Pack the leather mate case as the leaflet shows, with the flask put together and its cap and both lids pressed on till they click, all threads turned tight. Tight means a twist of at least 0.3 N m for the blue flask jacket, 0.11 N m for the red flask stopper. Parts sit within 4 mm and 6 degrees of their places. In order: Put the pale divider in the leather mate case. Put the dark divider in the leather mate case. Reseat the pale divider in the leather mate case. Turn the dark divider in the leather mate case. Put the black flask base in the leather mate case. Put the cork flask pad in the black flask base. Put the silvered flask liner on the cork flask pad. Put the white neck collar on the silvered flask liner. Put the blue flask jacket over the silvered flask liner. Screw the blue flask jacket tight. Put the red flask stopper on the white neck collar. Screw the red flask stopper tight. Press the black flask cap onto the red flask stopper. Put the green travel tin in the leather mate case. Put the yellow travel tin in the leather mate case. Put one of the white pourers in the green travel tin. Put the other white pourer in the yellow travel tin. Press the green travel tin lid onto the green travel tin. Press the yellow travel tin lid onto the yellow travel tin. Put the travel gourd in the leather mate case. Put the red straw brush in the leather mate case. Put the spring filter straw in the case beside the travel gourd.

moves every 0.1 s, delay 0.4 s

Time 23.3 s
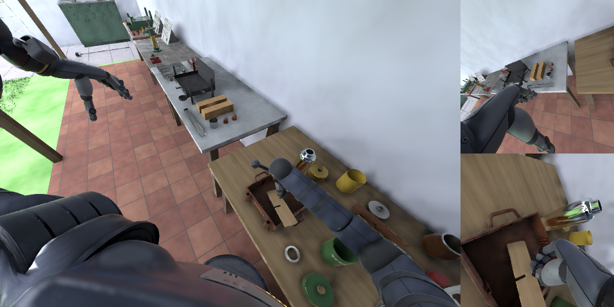C550 R556656322503592461562529573000t516543623i524554625m506552624r490542560l478541555e591610260 L415563349500600500460500408096t515512623i521394624m504394625r487393622l472396602e373569278 E524550

R500486500
R500489500
hold
hold
hold
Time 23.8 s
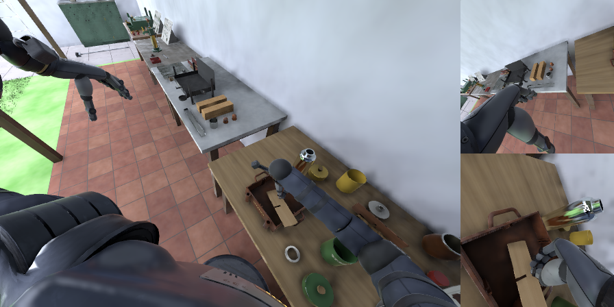C550 R556655322503592462562529573000t516543623i524554625m506552624r490542560l478541555e591610260 L415563349500600500460500408096t515512623i521394624m504394625r487393622l472396602e373569278 E524550

R499501500498497500500
R498502501495494501500
R498502502494493501500e500493508
R497502501495493501500
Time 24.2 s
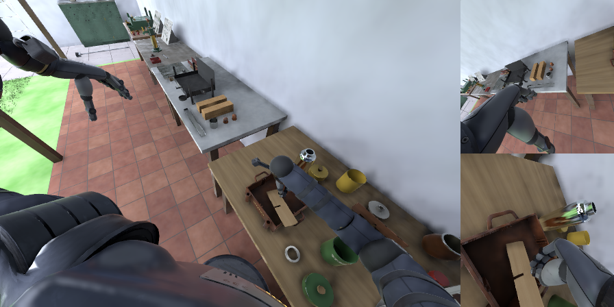C550 R556652322503592462562529573000t516543623i524554625m506552624r490542560l478541555e592609261 L415563349500600500460500408096t515512623i521394624m504394625r487393622l472396602e373569278 E524550

R498501501497496501500
R500501500499499500500e502496503
hold
hold
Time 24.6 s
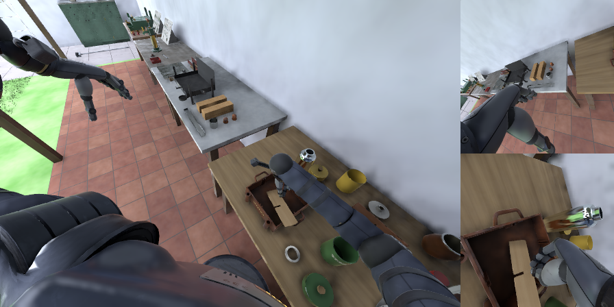C550 R555652322505590456555534576000t516543623i524554625m506552624r490542560l478541555e591608263 L415563349500600500460500408096t515512623i521394624m504394625r487393622l472396602e373569278 E524550

R499502501496497502500e502493505
R499502502493495504500e504487510
R499501503492494504500e505484512
R499502502493494504500e504485511
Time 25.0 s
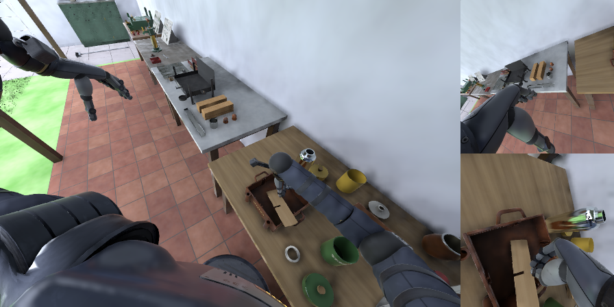C550 R555652322506589454554536576000t516543623i524554625m506552624r490542560l478541555e592606264 L415563349500600500460500408096t515512623i521394624m504394625r487393622l472396602e373569278 E524550

hold
R501501500499499501500
hold
R500501500
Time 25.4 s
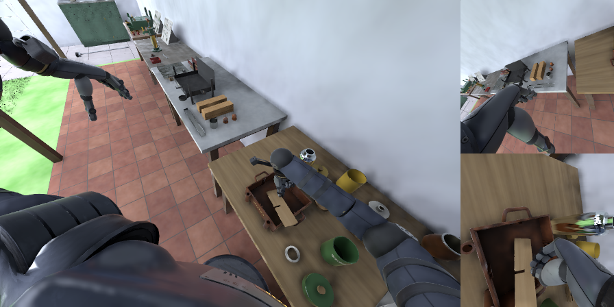C550 R555652323506584446546546576000t516543623i524554625m506552624r490542560l478541555e593602268 L415563349500600500460500408096t515512623i521394624m504394625r487393622l472396602e373569278 E524550

R500501500500499500500
R499503499497492503500
R499505497495487506500
R499505497496490504500
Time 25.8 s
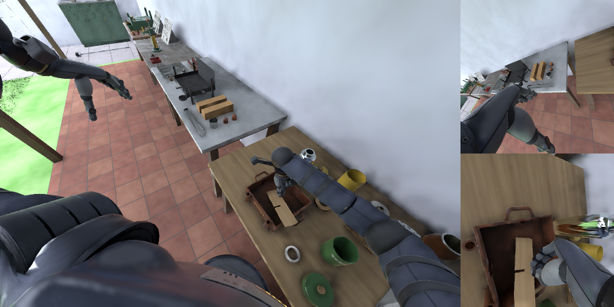C550 R555652323505583445544548576000t516543623i524554625m506552624r490542560l478541555e594600269 L415563349500600500460500408096t515512623i521394624m504394625r487393622l472396602e373569278 E524550

R499505498
R500505500
R502504501
R501503501
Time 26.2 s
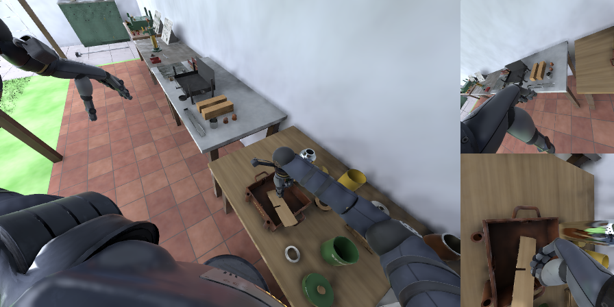C550 R554653322508581442531554578000t516543623i524554625m506552624r490542560l478541555e594600269 L415563349500600500460500408096t515512623i521394624m504394625r487393622l472396602e373569278 E524550

R499503500
R499503500
R501503500
R501503500
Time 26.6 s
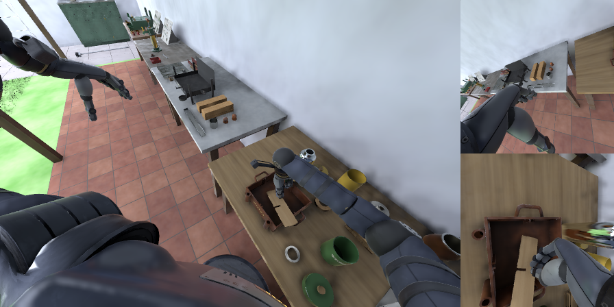C550 R555655322509580441530554578000t516543623i524554625m506552624r490542560l478541555e594600269 L415563349500600500460500408096t515512623i521394624m504394625r487393622l472396602e373569278 E524550

R500504500
hold
R500503500
hold
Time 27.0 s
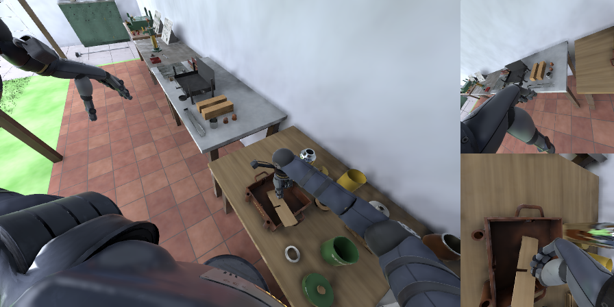C550 R555656322509580441530554578000t516543623i524554625m506552624r490542560l478541555e594600268 L415563349500600500460500408096t515512623i521394624m504394625r487393622l472396602e373569278 E524550

hold
hold
R500493499
R500486499
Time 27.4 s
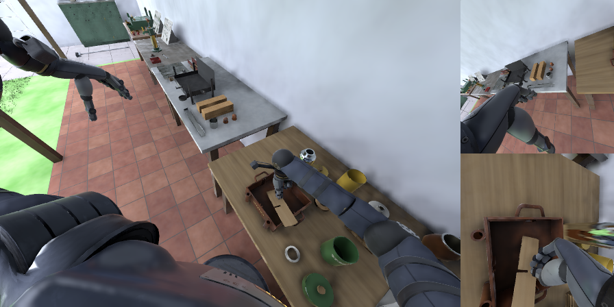C550 R554657322509580441530554578000t516543623i524554625m506552624r490542560l478541555e593601268 L415563349500600500460500408096t515512623i521394624m504394625r487393622l472396602e373569278 E524550

R500490500
hold
R500501500
hold
R500501500499500501500
